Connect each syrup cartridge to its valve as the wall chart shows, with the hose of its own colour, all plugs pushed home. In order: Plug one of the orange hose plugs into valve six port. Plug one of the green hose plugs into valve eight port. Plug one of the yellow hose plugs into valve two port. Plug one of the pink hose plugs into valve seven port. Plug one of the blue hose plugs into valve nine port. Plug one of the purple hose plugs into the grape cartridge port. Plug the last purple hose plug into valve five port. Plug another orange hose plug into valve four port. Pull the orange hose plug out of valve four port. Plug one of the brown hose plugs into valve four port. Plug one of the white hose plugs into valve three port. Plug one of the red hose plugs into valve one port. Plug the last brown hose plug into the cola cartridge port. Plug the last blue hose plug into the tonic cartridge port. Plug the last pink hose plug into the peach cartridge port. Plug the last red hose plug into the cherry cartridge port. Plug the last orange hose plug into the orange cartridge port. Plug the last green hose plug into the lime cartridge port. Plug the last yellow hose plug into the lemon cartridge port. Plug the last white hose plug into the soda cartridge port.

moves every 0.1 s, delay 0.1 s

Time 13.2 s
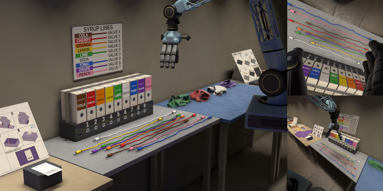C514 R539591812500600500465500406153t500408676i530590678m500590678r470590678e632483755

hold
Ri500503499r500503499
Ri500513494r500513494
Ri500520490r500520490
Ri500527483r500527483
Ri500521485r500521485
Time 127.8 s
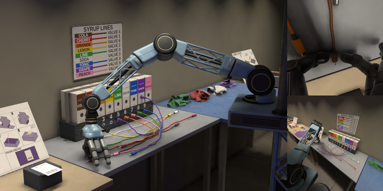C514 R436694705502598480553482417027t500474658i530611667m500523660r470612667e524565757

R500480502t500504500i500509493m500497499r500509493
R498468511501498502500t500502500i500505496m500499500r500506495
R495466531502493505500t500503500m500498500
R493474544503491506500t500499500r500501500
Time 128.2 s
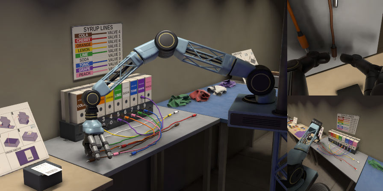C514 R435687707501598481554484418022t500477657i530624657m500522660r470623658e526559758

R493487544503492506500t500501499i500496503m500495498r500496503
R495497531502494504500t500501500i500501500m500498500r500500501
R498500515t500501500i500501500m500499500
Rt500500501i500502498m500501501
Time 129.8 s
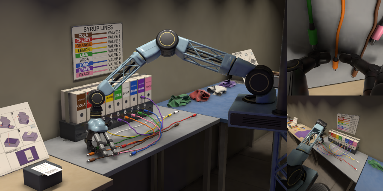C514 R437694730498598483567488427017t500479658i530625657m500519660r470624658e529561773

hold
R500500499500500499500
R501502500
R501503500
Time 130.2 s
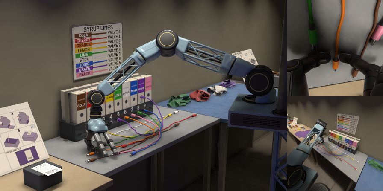C514 R437694730499598483567488427017t500479658i530625657m500519660r470624658e529562773

R501502501
R500501500t500503500m500497500
R500501500t500505500m500495500
Rm500495500
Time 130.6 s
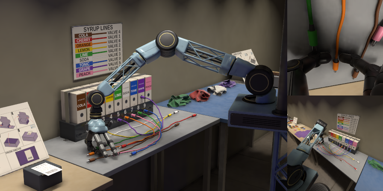C514 R437695730499599483567488427015t500480658i530625657m500518660r470624658e529562773

Rt500504500m500495500
Rt500503500m500495500
Rt500503500m500495500
Rt500503500m500495500
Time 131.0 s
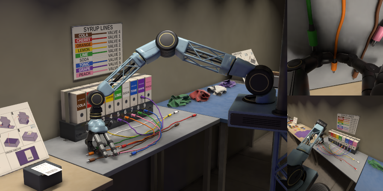C514 R437695730499599483567488427004t500485658i530625657m500511660r470624658e528562773

Rt500504500m500495500
R500501500t500505500m500494500
R500502500t500501499m500498499
Rt500503498i500498502m500495497r500499500
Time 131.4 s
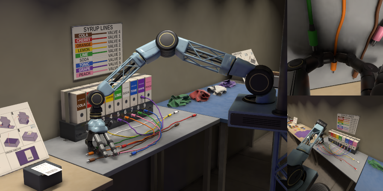C514 R437695730499599483567488427000t500486659i530625657m500510662r470624658e529562773

Rt500504497i500493506m500493495r500495504
Rm500493496r500493506
Ri500492506r500495504
Ri500492506r500497502
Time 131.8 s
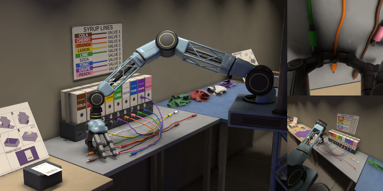C514 R437695730499599483567488427000t500486658i530619662m500509660r470615665e528562772

Ri500492506r500497502
Ri500492505r500497502
R500495500i500496503
R500484500i500499500r500500499
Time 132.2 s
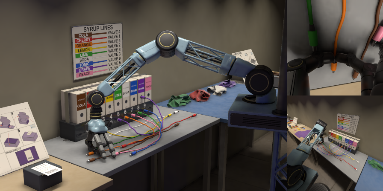C514 R437695730499599483567488427000t500486658i530608669m500509660r470612668e528562772

R501468502i500502498r500502498
R503454505500503499500r500500499
R505446510500506499500i500501499r500498501
R508445516499510499500
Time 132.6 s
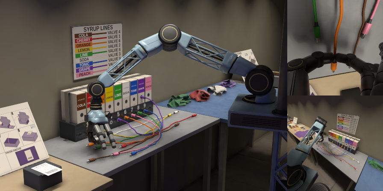C514 R438680731499599483565488425000t500486658i530610668m500509660r470611667e532554773

R510446522499512499500i500501500r500500501
R512448525499514499500i500502499r500501499
R514454529499517499500i500502499r500502499
R517465537499520499500i500502498r500502498
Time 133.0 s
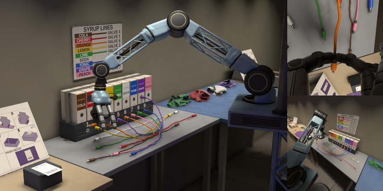C514 R442658740496598482549487414000t500486658i530611667m500509660r470611668e542537777

R520478544498521498500i500503498r500503498
R522490547498522498500
R523498547499523499500r500502499
R524500547499523499500
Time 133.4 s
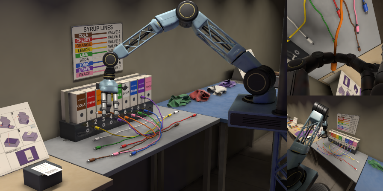C514 R451650759491598482519484403000t500486658i530614665m500509660r470614665e555525783

R523499547499522499500
R523500548499522499500
R523500547499522500500
R523500547499523500500
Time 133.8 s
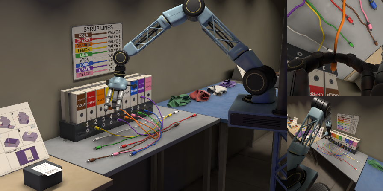C514 R461650779486598484486482403000t500486658i530614665m500509660r470615665e565518789

R523504547499523500500
R521514544499522500500
R518528537499520500500
R513542526500515500500
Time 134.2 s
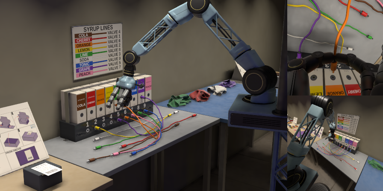C514 R470654798481597488455480413000t500486658i530614665m500509660r470615665e572514793

R508552517500511500500
R503556513500509500500
R499552513500508500500
R493539513
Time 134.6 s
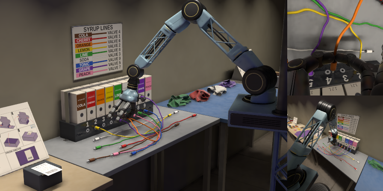C514 R473675806479597490441480422000t500486658i530614665m500509660r470615665e566522798

R491524510501502501500
R494510505
hold
hold
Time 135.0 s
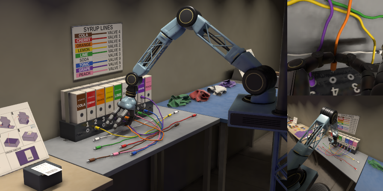C514 R470684810478597491438480424000t500486658i530614665m500509660r470615665e560531801

Ri500499500r500499500
R498499502i500497502r500497502
R491498508499498499500i500496502r500496503
R485498514498497498500i500496503r500496503
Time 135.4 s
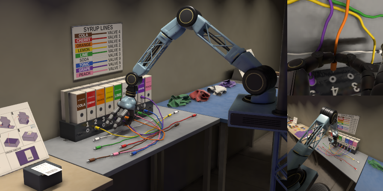C514 R469684810478597492439480424000t500486658i530612666m500509660r470613666e560531801

R482498516497497497500
R485498513497497498500r500498501
Ri500498501r500498501
hold
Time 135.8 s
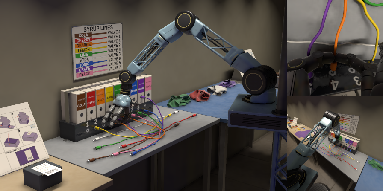C514 R463683816482598487442479422000t500486658i530609669m500509660r470609669e558537806

R500499499
hold
hold
R497502502
R495505503
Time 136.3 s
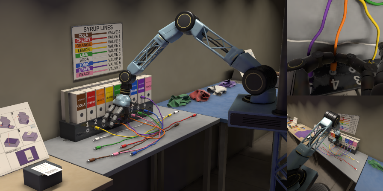C514 R463683816482597487442479422000t500486658i530608669m500509660r470608669e558538806

R494506503
R495504503501500500500
R497502502504501504500
R498501502506501507500
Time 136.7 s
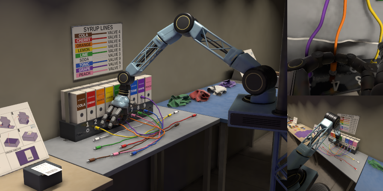C514 R461685817482598487442479421000t500486658i530608669m500509660r470608669e557540807

R499500502504501505500i500501500r500501500
Ri500502499r500502499
Ri500503498r500502498
Ri500503498r500503498
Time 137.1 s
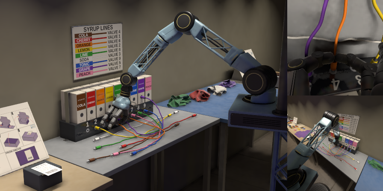C514 R460686818476597493442480421000t500486658i530609669m500509660r470609669e557538805

Ri500504497r500504497
R496498503i500504497r500504497
R494497504i500504497r500504497
R493497505i500503498
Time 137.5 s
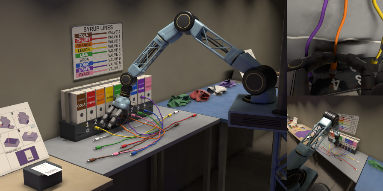C514 R460686818476597493442480421000t500486658i530613666m500509660r470613666e557538805

R494499505m500493497
R493499506i500502499
R492498506r500501499
R492498506t500505497i500499500m500492496
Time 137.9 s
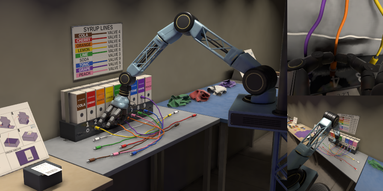C514 R458685819476597493442480421000t500486658i530617664m500509661r470616664e557539805

R492497506501500501500t500506497i500498501m500491495r500499501
R492497506
R493498505t500507496i500498501m500489494r500498502
R492498506
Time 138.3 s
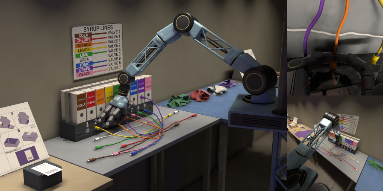C514 R457685820476597493442480421001t500485659i530615664m500510661r470616664e556540805

R491498507t500508495i500498502m500488493r500497502
hold
Rt500509495i500498502m500486492
Ri500497502r500498501
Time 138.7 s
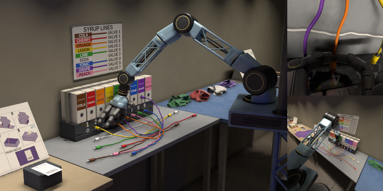C514 R457685820476597493442480421001t500485659i530614666m500509661r470613667e556540805

Rt500510494i500497502m500485491r500498501
R499501501500500500500
R499499501t500506496i500503498m500490494r500503498
R499498501500499501500t500499498i500510493m500501497r500510493
Rt500494499i500513490m500508499r500512491
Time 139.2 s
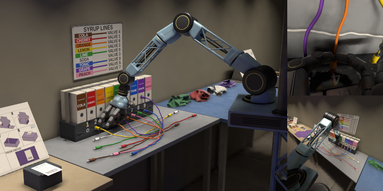C514 R457685820476597493441480421001t500485659i530611668m500510661r470611667e556539805

Ri500510492m500510500r500511492
R498498501t500494500
Rt500495500i500503497m500503500
Rt500495501
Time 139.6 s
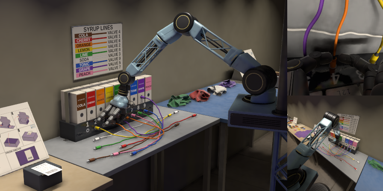C514 R457684820475597493442480421014t500481657i530623658m500518660r470625657e556539805

R503502500500501500500
R506506497500502500500t500499500i500503497
R505505497
Rt500501500
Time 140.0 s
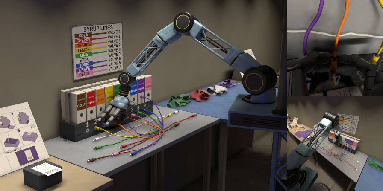C514 R458685820475597494441480422018t500478657i530622660m500518660r470624658e556539805

Rt500501501
Rt500501501i500503497m500499500
Rt500504501m500495501
Rt500505500m500495500
Ri500503497m500495500
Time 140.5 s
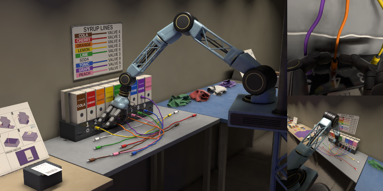C514 R458686819475597494441480422014t500480658i530622660m500517660r470624658e556539804

Rt500504500m500495500
Rt500504500m500495500
Rt500504500m500495500
Rt500504500m500494500
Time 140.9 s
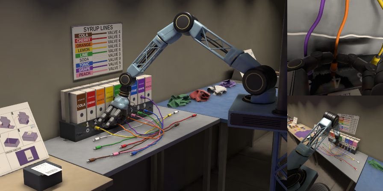C514 R458686819475597494441480422004t500485658i530621660m500512661r470624658e556539805

Rt500505499m500499499
Rt500501499m500497498
Rt500507495i500502498m500487492r500499501
Rt500511493i500497502m500480488r500494505
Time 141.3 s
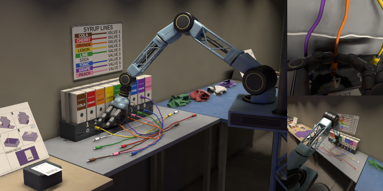C514 R458686819475597494441480422002t500486659i530621661m500512661r470624658e556539805

Rt500509494i500493505m500484491r500490508
Rt500508495i500493505
Ri500496503m500486492r500492506
Rr500492505
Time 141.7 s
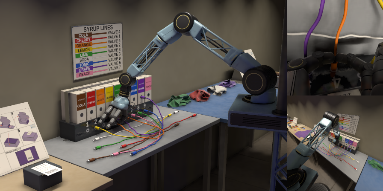C514 R458686819475597494441480422000t500487658i530608670m500509660r470614665e556539805

Rt500509495i500501499m500485491r500492505
Rt500509494m500484490r500492505
R503499498t500510494r500492505
R506499496i500503498m500483490
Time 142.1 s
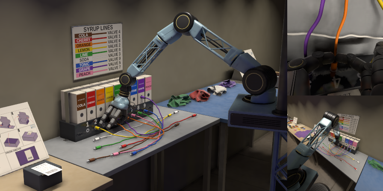C514 R458686819475597494441480422000t500487658i530604673m500509660r470605672e556539805

R508500494
R509500492t500512492m500481487r500499500
R511500491t500514491m500478485
R512500490t500515490m500476483r500499500
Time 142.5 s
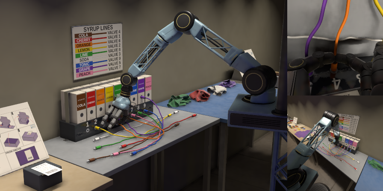C514 R461686817475597494441480422000t500488658i530605672m500508660r470600675e557537804

R508500493i500503498m500477484r500497501
R507500494t500511493i500501499m500482488r500494503
R507499494t500508495m500487492r500494503
R508499494r500496502
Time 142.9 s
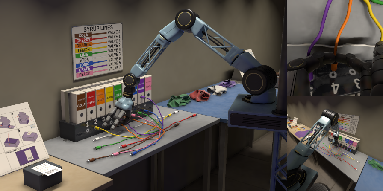C514 R464686814475597494441480422000t500488657i530603673m500507660r470596676e558534803

Ri500505497r500499500
hold
hold
R503491496499499499500t500507496i500503498m500488493
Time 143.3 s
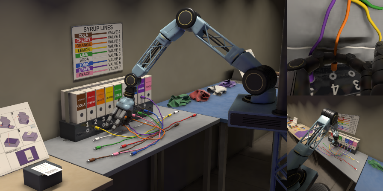C514 R466686813475597494441480422000t500488658i530605672m500508660r470593677e559533802

R505480491499498499500m500489494
R505468483499494499500r500501499
R502465475500490499500t500506497m500490495
R493474467500486499500m500490494
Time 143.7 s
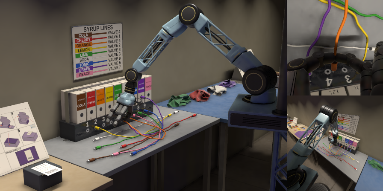C514 R468676808476597491445479419000t500488658i530605672m500508660r470594676e563528801

R484487461500483499500t500507496m500488493
R478497459500482498500t500508495m500486492
R477501459500483498500t500509494m500485490
R478502459499483499500t500510494m500484490
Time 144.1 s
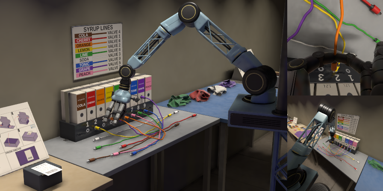C514 R461671791481597487466481408000t500488658i530605672m500508660r470594676e561526797

R477502460499482500500t500511493m500482488
R477502461500482500500
R477502459501483500500m500483489
R477502459501483500500
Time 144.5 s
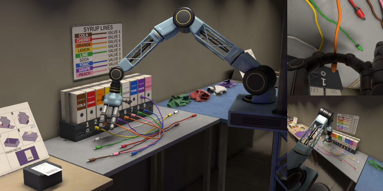C514 R451672774486597482491481402000t500488658i530605672m500507660r470594676e553533794

R477502460500483500500
R477502460500483500500
R477502460500483500500
R477502459501482500500
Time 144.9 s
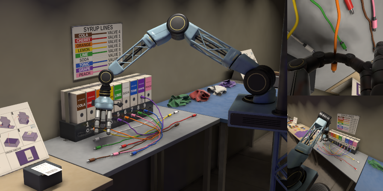C514 R441673757492598480516482403000t500488658i530605672m500507660r470594676e544542787

R477503460501482500500
R477505459501483500500
R478508460500483500500
R480516461500483500500
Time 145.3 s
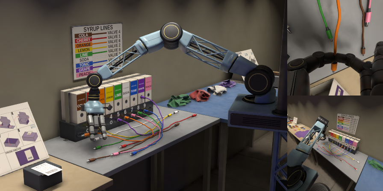C514 R432675740498598480541482410000t500488658i530605672m500507660r470594676e534552778

R481524463501484500500
R485535469501487500500
R489539477501491500500
R495532488500495500500
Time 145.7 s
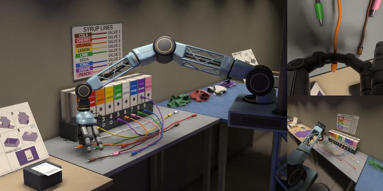C514 R424686725504598481559482421000t500488658i530605672m500507660r470594676e525569767

R499518496
R500507500500500501500
R500501501t500508495m500487492r500499501
Rt500505497m500492495
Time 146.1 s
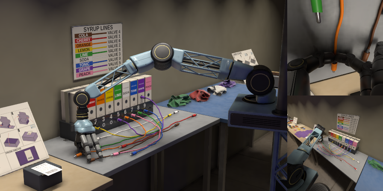C514 R424694723504598481561482423000t500488658i530605672m500507660r470594676e522577764

hold
hold
hold
Ri500503498m500491495r500501500
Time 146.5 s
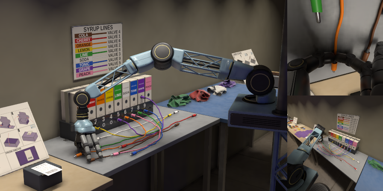C514 R424694723504598481561483423000t500488658i530605672m500508660r470594677e522577764

R500499500t500503497i500505496m500495496r500507496
R500498500t500497499i500514490m500503499r500517491
Rt500493500m500509500r500522486
Rt500493500m500509500r500519487
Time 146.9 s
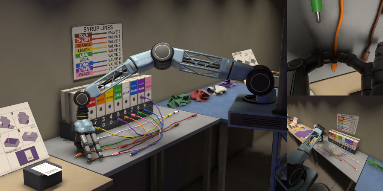C514 R424693723504598481561483423003t500485658i530611668m500511661r470605671e522577764

Rt500494500i500505496m500507500r500514489
Rt500497500i500505496m500503500r500508494
Ri500505496
R501498500i500505496r500503498
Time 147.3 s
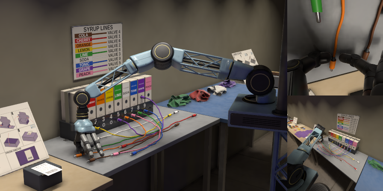C514 R424693723504598481561483423017t500479658i530619662m500519660r470623658e522577764

R504493497i500504496
R509487493501500501500i500503497
R517487487i500503497
R523492482501500502500i500505496
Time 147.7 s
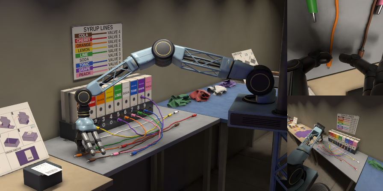C514 R426690721503598482562484423017t500479658i530621660m500519660r470625657e523573764

R525498480501500502500
R526500480500500502500i500503497
R524506481500500502500
R521512484500500502500
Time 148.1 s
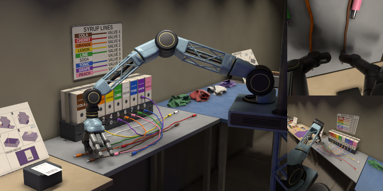C514 R436689713499598483562487423017t500479658i530625657m500519660r470625657e527561763

R513513490
R505509496500500500500
R501504500
hold
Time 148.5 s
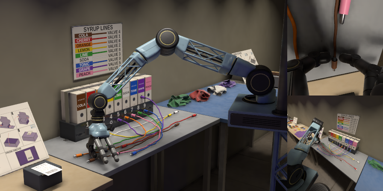C514 R441694709498599483562488422017t500479658i530625656m500519660r470625657e527559762

R500500500
hold
hold
R500501500500498500500
R499502500500497500500
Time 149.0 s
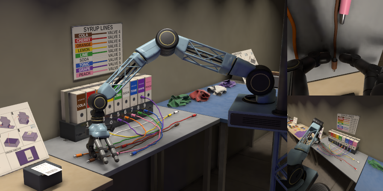C514 R441694709498599483562488423017t500479658i530625656m500519660r470625657e527559762

R499503500
R500502500t500502500m500498500
Rt500505500m500495500
Rm500495500
